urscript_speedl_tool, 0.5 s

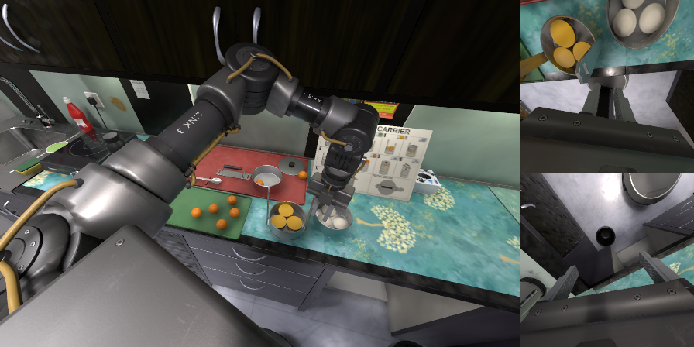R 605 331 -108, 0 100 0, -84 0 54, 110. L 180 483 325, -9 99 -14, 84 0 -55, 26. Base. Head 33 44. Camera 658, 0 69 72, 100 0 0

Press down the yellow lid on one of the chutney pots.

speedl(in_tool([0.000, 0.000, 0.000, 0.00, 0.00, 0.00]), a=5) # right
rq_move(0) # right
speedl(in_tool([-0.009, -0.115, 0.001, -0.25, -0.09, -1.20]), a=5) # left
rq_move(196) # left
set_base([0.000, 0.000, 0.000])
set_head([0.00, 0.00])
